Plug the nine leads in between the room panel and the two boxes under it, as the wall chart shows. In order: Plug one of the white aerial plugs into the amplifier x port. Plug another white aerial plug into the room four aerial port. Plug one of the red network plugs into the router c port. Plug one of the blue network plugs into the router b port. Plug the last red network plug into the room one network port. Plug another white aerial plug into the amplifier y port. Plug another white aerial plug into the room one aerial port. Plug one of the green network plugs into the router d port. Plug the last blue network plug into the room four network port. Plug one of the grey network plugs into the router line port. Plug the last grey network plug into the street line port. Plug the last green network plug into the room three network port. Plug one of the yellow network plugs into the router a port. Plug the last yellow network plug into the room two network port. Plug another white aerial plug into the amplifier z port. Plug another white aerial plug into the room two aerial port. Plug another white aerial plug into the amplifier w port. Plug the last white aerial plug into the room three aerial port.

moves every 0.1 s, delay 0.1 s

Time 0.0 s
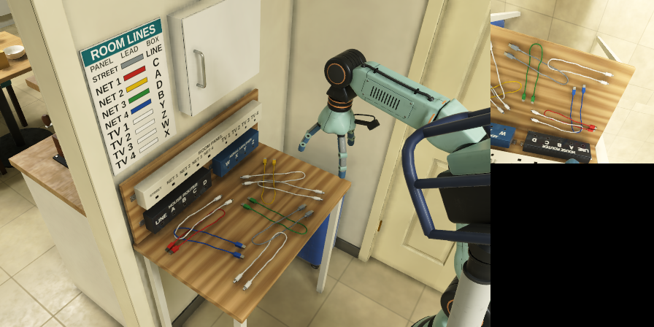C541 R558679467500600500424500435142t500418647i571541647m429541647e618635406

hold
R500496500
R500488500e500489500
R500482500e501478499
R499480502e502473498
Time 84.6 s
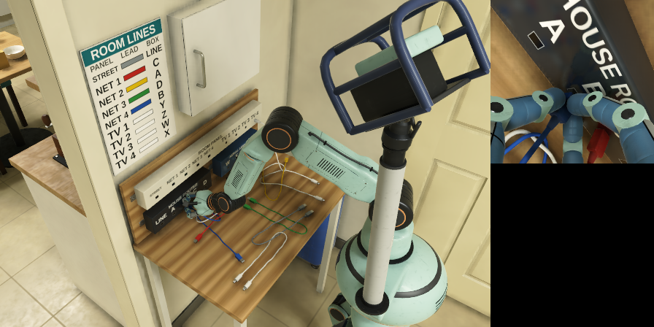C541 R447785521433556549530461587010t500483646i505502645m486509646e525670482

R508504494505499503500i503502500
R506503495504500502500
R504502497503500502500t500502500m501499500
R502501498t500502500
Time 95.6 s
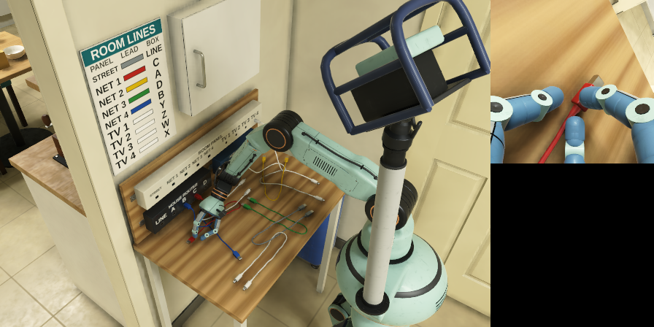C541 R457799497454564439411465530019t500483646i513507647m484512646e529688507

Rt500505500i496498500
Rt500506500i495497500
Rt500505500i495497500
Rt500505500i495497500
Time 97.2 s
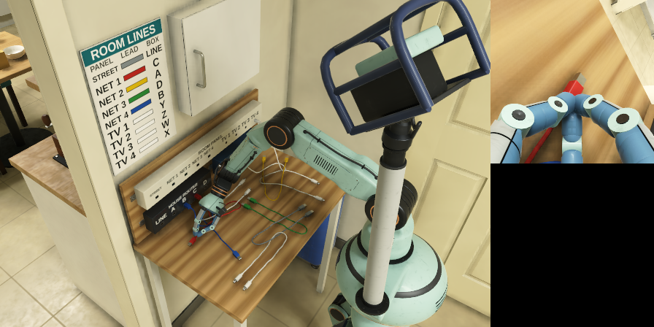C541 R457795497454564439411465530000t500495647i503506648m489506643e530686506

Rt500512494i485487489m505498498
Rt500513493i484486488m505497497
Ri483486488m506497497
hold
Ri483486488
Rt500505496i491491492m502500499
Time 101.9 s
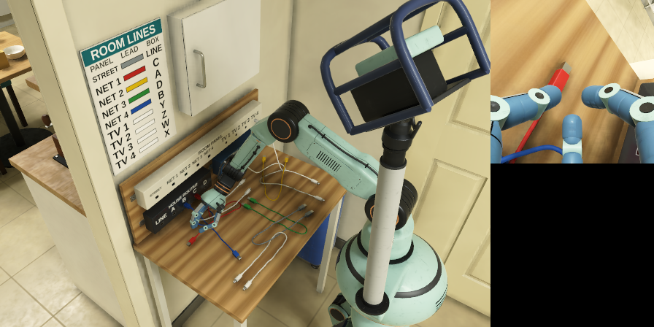C541 R455791500445565447417466544025t500479646i517510646m483510646e532679505

R491508487
R493510491
R495513494
R497512497
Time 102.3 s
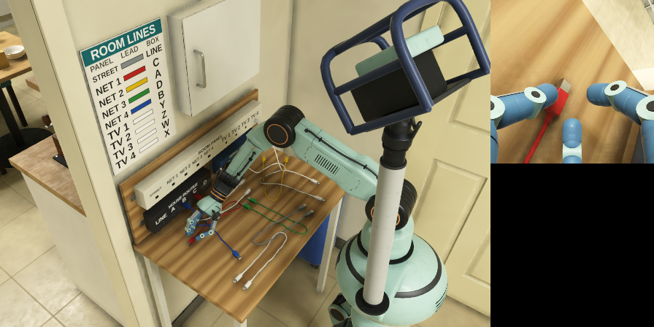C541 R452795494445565447417466545030t500477646i520511646m480511646e528683502

R498508499m500500501
R499506500
R500504500
R500502500499501500500
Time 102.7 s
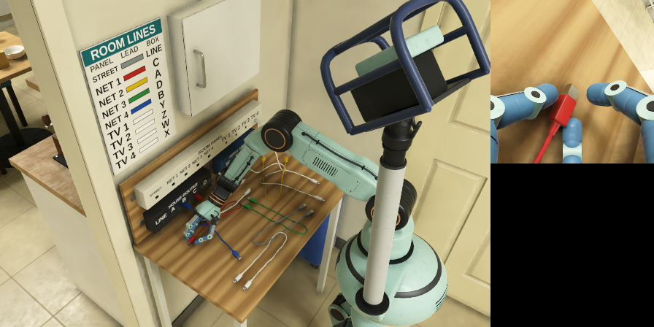C541 R451799493445565447417466544029t500477646i520511646m482512647e527685502

R500502500
R500502500500500500500
Rt500499501m497499501
Rt500503501i496498500m503496500
hold
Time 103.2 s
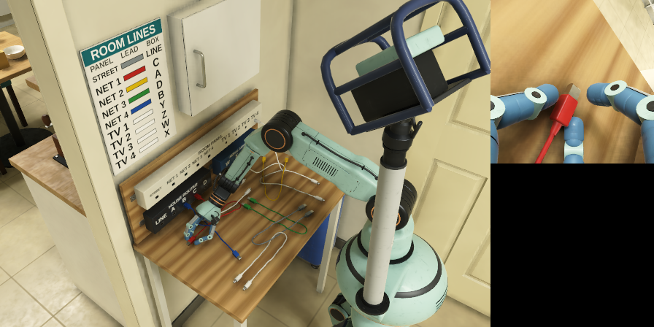C541 R451799493444564447418466545029t500478646i520511646m482512647e527685502

Rt500504500m504496500
Rt500505500i496498500m504496500
Rt500505500i496498500m504497500
Rt500499500i496498500m500499500
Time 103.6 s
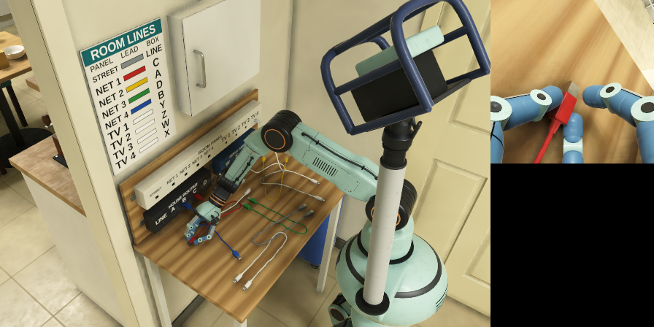C541 R451799493445565447417466545018t500483647i515509646m486509647e527686502

Ri496497500
Ri496497500
Ri496497500
Ri496498500
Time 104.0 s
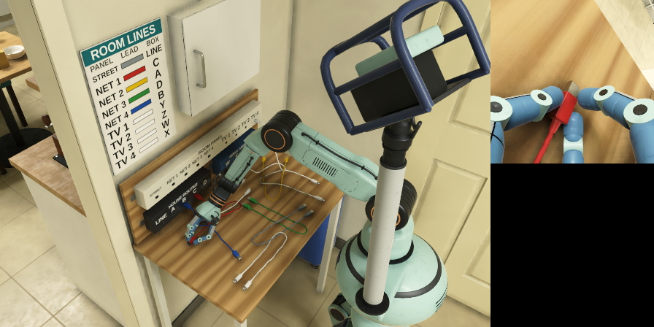C541 R451799493445564447418466545015t500482646i511506647m486509647e527686502

Ri495498500
Ri495498500
Ri495497500
Ri495497500
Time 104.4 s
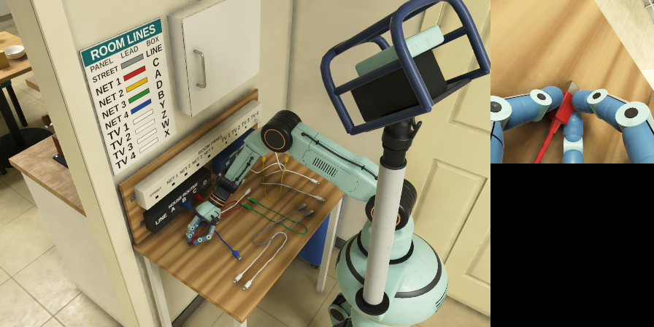C541 R451799493445564447418466545012t500482646i507504647m486509647e527686502

Ri499499499m501498499
Rt500505499i494496496m507495497
Rt500506498i492495494m509494496
R500499500t500506498m509494496
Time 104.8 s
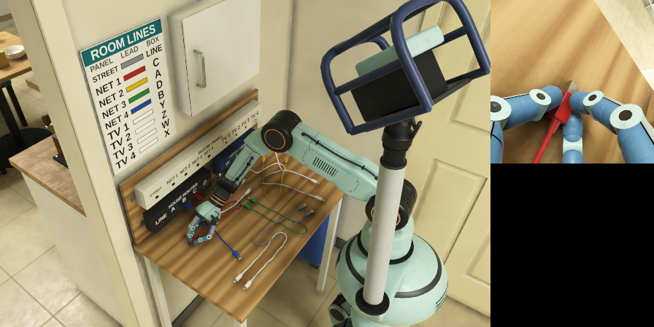C541 R451799493445564447418466545011t500482646i505503647m487508647e527686502

R500496500t500507497i490494494m509494495
R500494501t500508497i490494494m510494495
R500492501m509494495
R500489500
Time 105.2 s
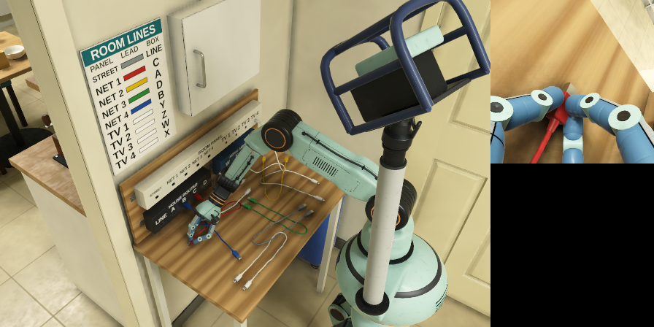C541 R451798493445564447418466545006t500483646i502501645m489507646e528684502

R500488500
R500491500
hold
hold
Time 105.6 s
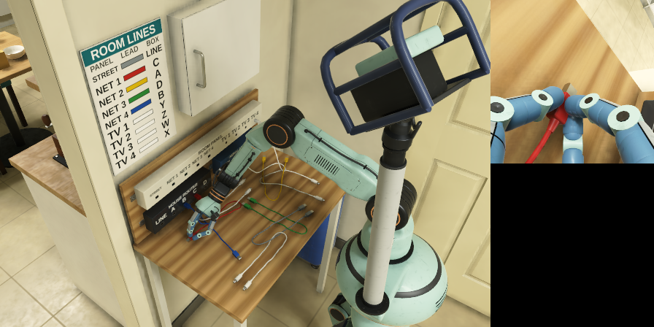C541 R451793494444564447418466545005t500483647i501501645m489507646e529681502

hold
hold
R500493500500502500500
R500485500500504501500
R500480500499508501500
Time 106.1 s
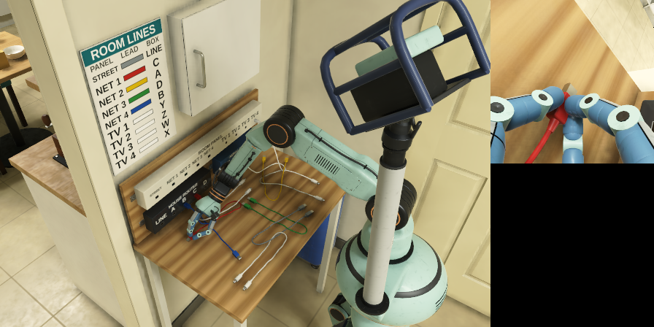C541 R451791494443564448419466547005t500483647i501501645m489507646e530678501

R501480500499512501500
R501479501499515501500
R501479502499517501500
R501481502499518502500
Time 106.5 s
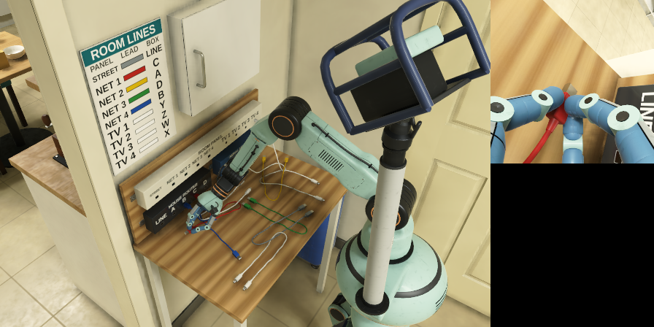C541 R451783494435563457427465559005t500483647i501501645m489507646e533670498

R501482502500518502500
R501483503500518502500
R501484503500518502500
R501485504500518502500
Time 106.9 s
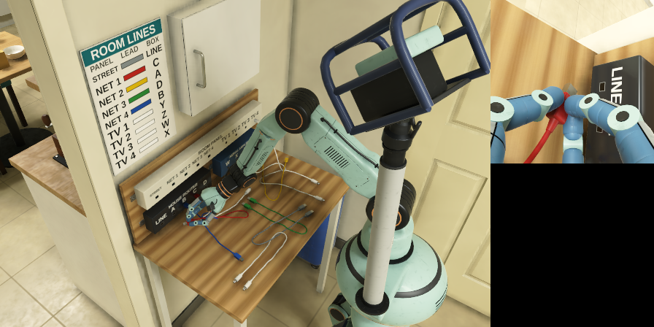C541 R451775496424560476447464577005t500483647i501500645m489507646e537660492

R500485505500518502500
R500485505500519502500t500509496m510493494
R500486504500519501500i491496494m511492493
R500485504500519501500i493496495m510493494
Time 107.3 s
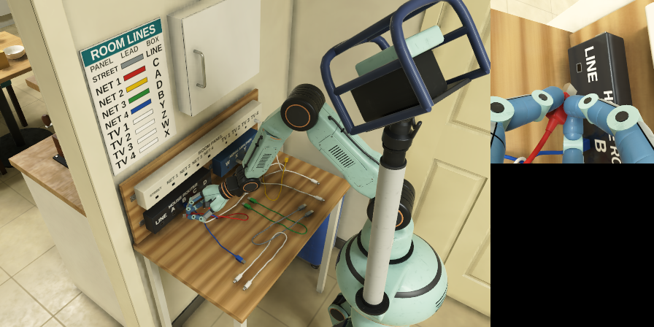C541 R451768499419558497471463588005t500483647i501500645m489507646e539654486

R500484504501519502500i492496495m511492494
R500485504501519502500t500511495i491495494m513491493
R500485505501519502500i490495493m513491492
R500484505501518502500
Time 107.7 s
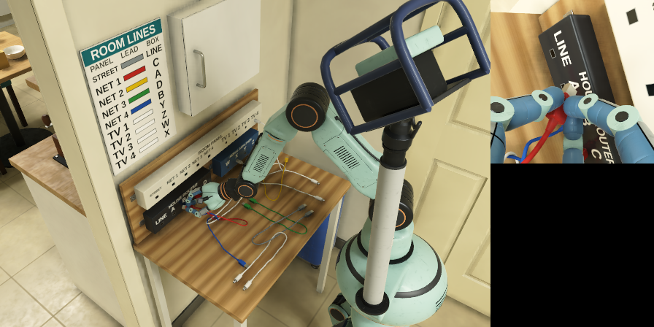C541 R451762501420556521497462592004t500483647i500500644m489507646e541649478

R499483506501518501500t500508496i491496494m512492493
R496483508501519501500
R494484509502519501500t500502501i505504503m502499501
R491488510502516501500m502498501
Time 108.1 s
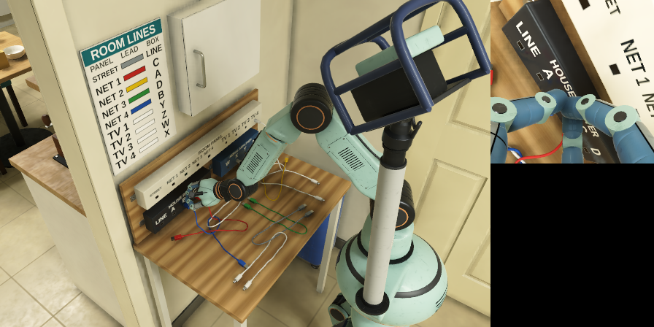C541 R451754505427554542523461589001t500487645i499498643m491505645e542646472

R489492510501513501500t500503501i504504503m503498501
R489496510501510501500t500505500m505496499
R490498508501507501500t500506500m506496499
R493499505t500506499
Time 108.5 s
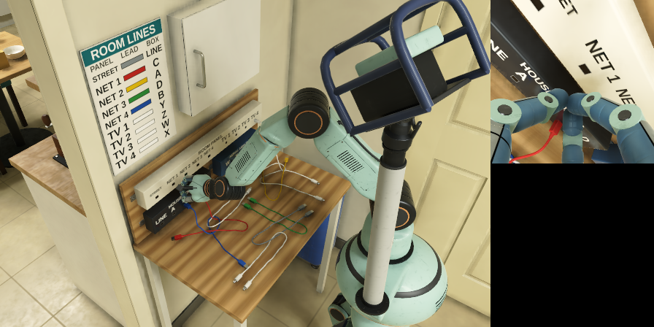C541 R446750510437552558542460582001t500489647i504502646m491506648e539649469

R497500502t500507499
Rt500506497i495497497m508495495
hold
Rt500502498i497497498m505497496
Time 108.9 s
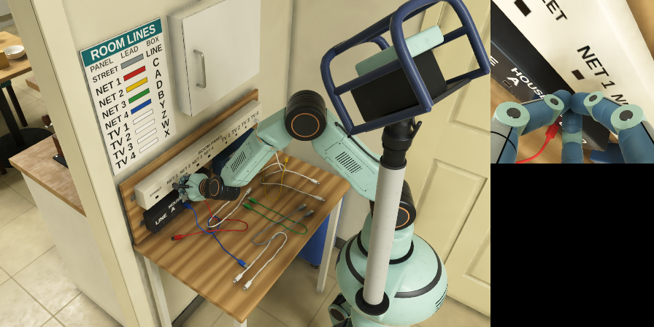C541 R445750511438552559543460581000t500492647i504503647m492504648e538649469

Rt500495499i505502499m498502498
Rt500489499i513507500m490506499
Rt500488499i514508500m489507499
Rm491506500
Rt500496500
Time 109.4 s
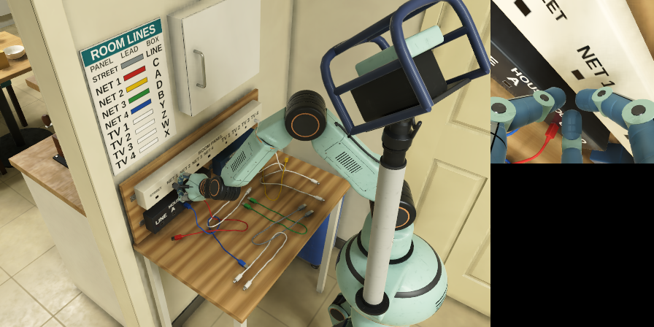C541 R445750511438552559543460581021t500481646i515509646m484509646e538649469

Ri502501500
hold
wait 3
R500499500
R501498499
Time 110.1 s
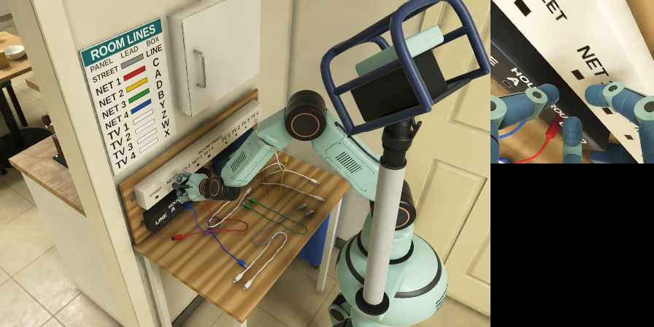C541 R445750511438552559543460581027t500478646i518511646m482511647e538649469

R503497498
R506495495
R509492493
R511489492
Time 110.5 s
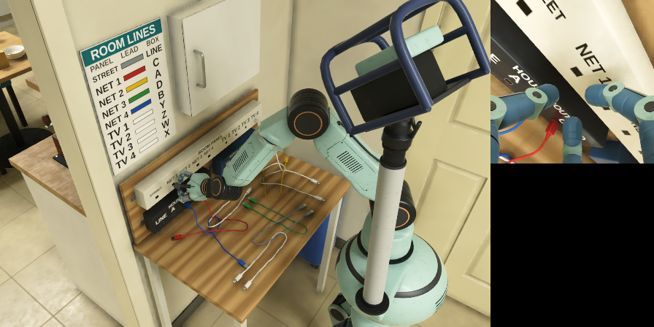C541 R447748509438552559543460581027t500478646i518511646m481511647e540648469

R512488492
R512489492
R510492493
R506495495
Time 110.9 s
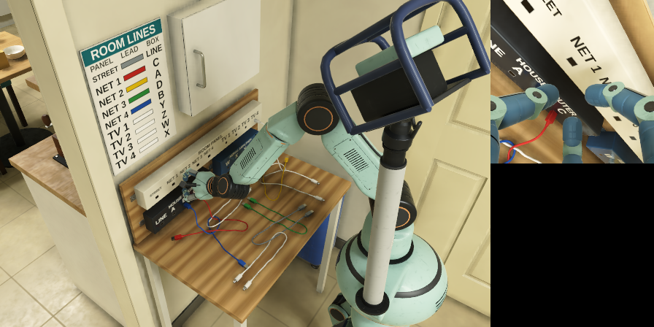C541 R453743505438552559543460581027t500478646i518511646m481511647e546642466

R502498498
hold
hold
R499496500500499500500t500505500i496498500m504497500
R498495500499497499500
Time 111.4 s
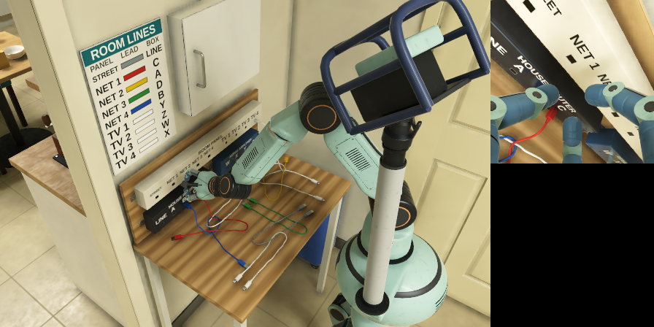C541 R453743505438552559543460581027t500478646i518511646m482511647e547641466

R498508500499493499500i496498500
R498523500499488499500t500505500i496498500m505498500
R497530500498485498500t500504500i496497500m504498500
R497530500498483498500t500503499i496498498m504498498
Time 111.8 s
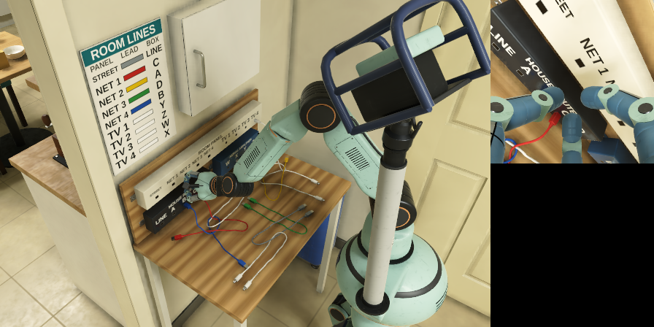C541 R452746504433553551534460585017t500484646i514509646m486508647e546643468

R498529500498482498500t500511495i486492492m514492492
R499527501498482497500t500503499i496498498m505497498
R498526501498481497500t500508497i490494495m510494495
R498527500498481497500t500506497i491495495m509495495
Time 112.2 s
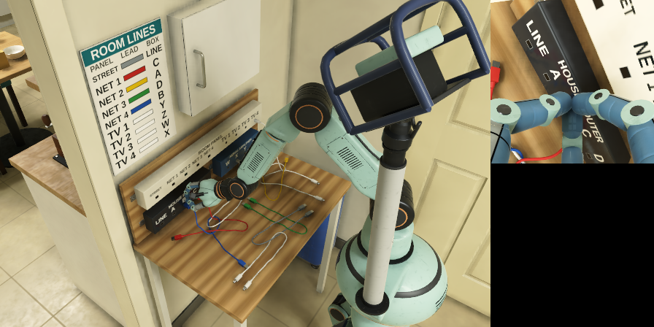C541 R451760504424558529506462592001t500491644i507504643m493504644e541649478

R498526500499482497500t500499501i502501501m499501501
R498526501499482497500t500496502i505503503m495503503
R498529501499481497500
R498531501499481497500
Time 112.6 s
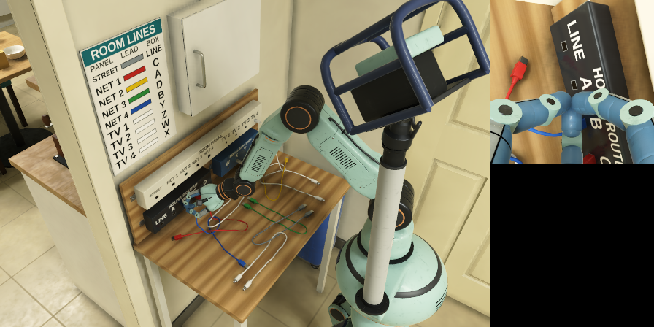C541 R450772503422562506479464591004t500489646i509505645m492505645e536657487

R499530500499484498500i501501501
R500527500500488498500
R500523500500492499500
R500517500500496500500
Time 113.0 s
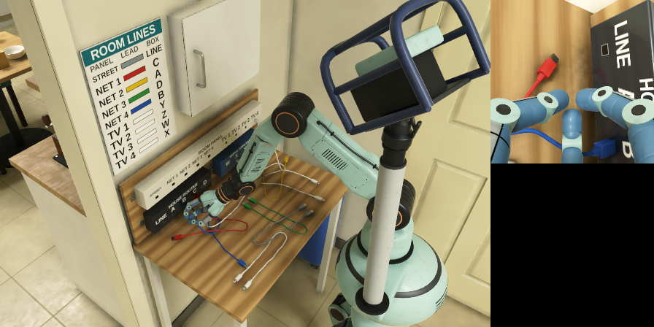C541 R450784503424564491460465585009t500488646i511506646m489506646e533665493

R500509500500498500500
hold
hold
R493503497500499500500t500493500i505503500m494504500
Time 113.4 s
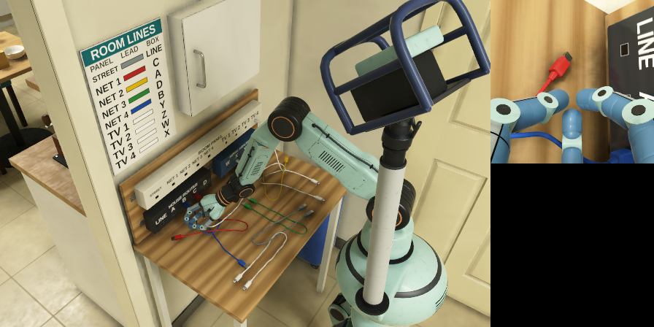C541 R450788503425565487457466583009t500488646i511506646m489506646e531669494

R487506493500498500500t500490500i508505500m492505500
R484508491500497500500
R484508491500497500500m494503500
R485507492500497500500m496502500
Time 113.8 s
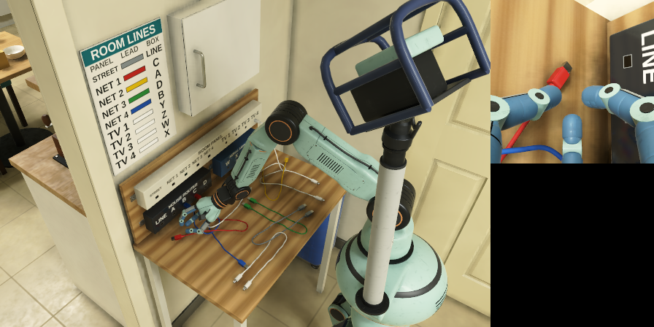C541 R444791500425565485454466582025t500479646i518510646m482510646e528674493

R486508493500497500500m497502500
R489511495
R492514497
R496511499m501500500
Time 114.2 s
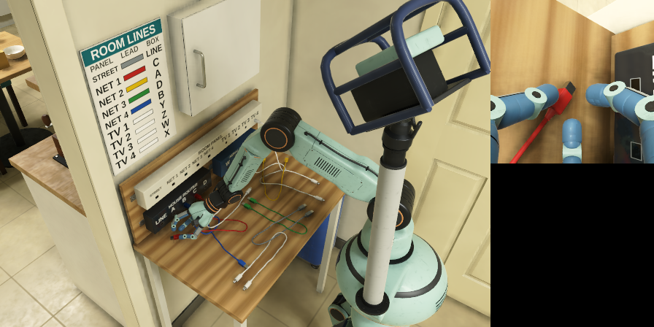C541 R439795497426565483451466580029t500478646i519511646m479512646e525679492

R499509500m502499500
R499506500
R500504500
hold
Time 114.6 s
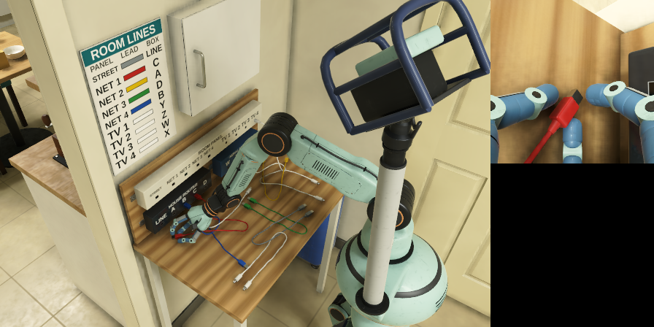C541 R438799497426565483451466580028t500478646i519511646m481512646e524681492

hold
Rm499498501
Rt500504501i496498500m503496501
hold
Rt500504500m504496500
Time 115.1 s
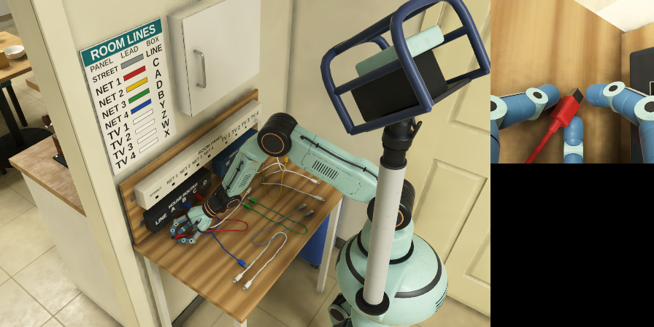C541 R438799497426565483451466580022t500481647i517510647m484510647e524682492

Rt500505500i496497500m505496500
Rt500505500i496497500m505497500
Rt500501500i496497500m500499500
Rt500499499i496497500
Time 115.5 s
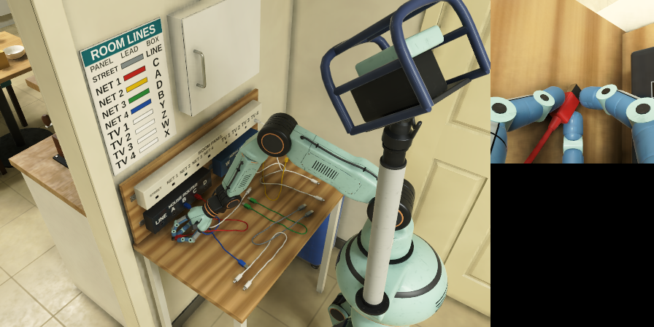C541 R438799497426565483451466580015t500484647i513507647m487509648e524682492

Ri496498500
Ri496498500m500499499
Ri495498500
Ri495497500
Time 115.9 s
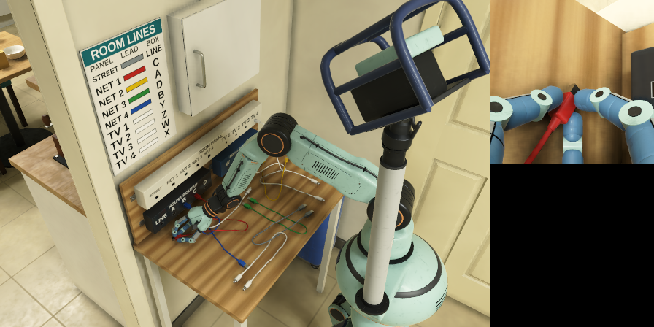C541 R438799497426565483451466580013t500482646i508505647m486509647e524682492

Ri495497500
Ri495497500
Rt500501500i498499499m502498499
Rt500505498i494496495m507496496
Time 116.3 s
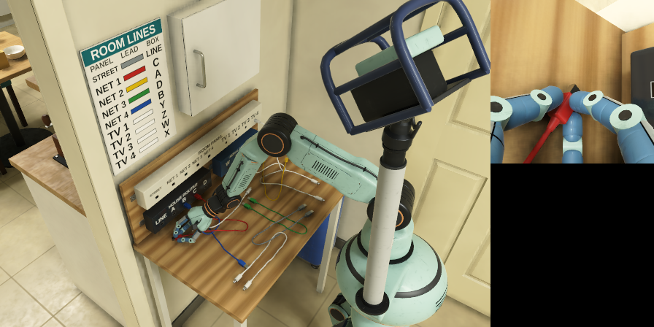C541 R438799497426565483451466580011t500482646i505503648m486508647e524682493

Rt500506498i493496495m509495496
Rt500507498i492495495m509495496
R500499500t500507497i491495495m509494496
R500497500t500507497i490495494m509494495
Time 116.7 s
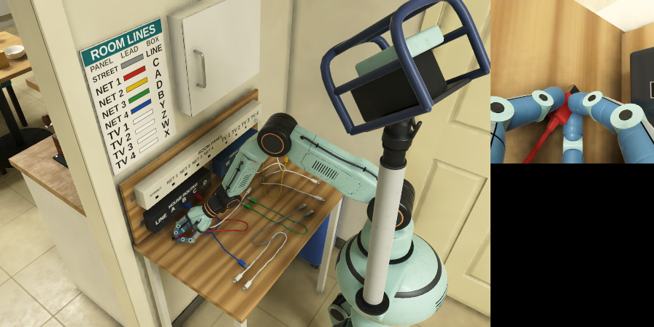C541 R438799497426565483451466580008t500484646i504502646m488508646e524682492

R499494500t500508497i491495494m510494495
R499492500
R500489500
R500487500
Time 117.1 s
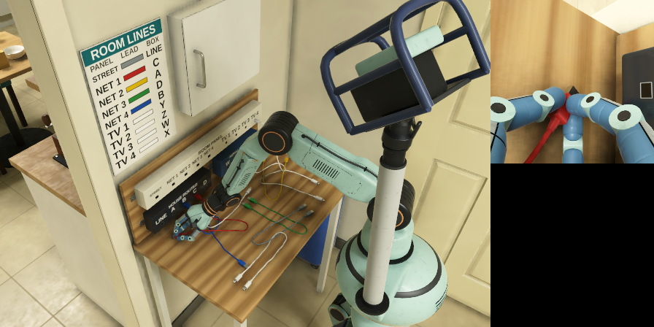C541 R438795497426565483451466580006t500484647i502501645m488508646e525679492

R500491500
hold
hold
hold
R500492500500501501500
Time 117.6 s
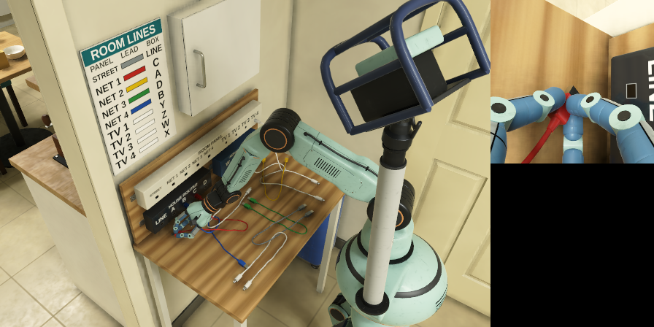C541 R438793497426565483451466580006t500484647i502501645m488508646e526677492

R501483500500503502500
R502476501500507503500
R503473501500510503500
R505471501500513504500
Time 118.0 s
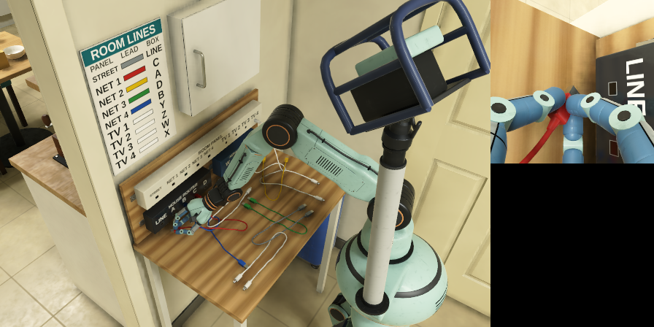C541 R438787497423563487457464583006t500484647i502501645m488508646e528672490

R506471502500515504500
R508473504501516504500t500508496i491495495m511493494
R509475504501517503500t500509495i490494493m512492493
R509476505502517502500t500510495i489493493m513491492
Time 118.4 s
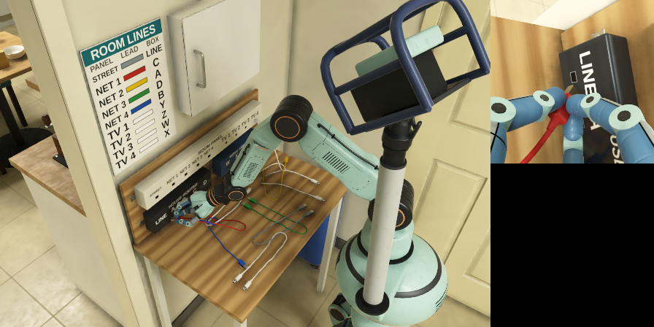C541 R441773499418557507481462590006t500484647i502501645m488508646e533659482

R509477504502517502500i489493492m514491492
R510477505502517502500t500510495
R510475505502517501500
R510474506501517501500
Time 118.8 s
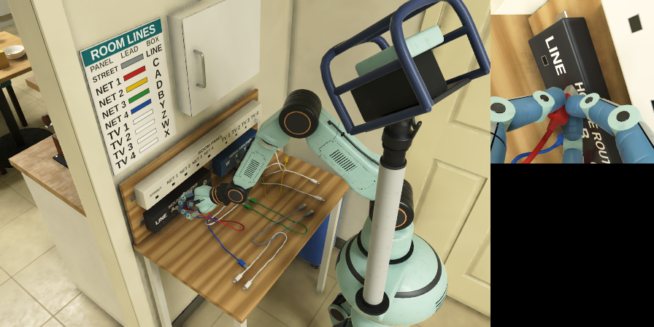C541 R445763502420555526502460591005t500485646i501501645m488508646e537653477

R509474507501517501500
R502478510501515502500
R495484512500512502500
R491491513500509502500t500509496i491495494m512492493
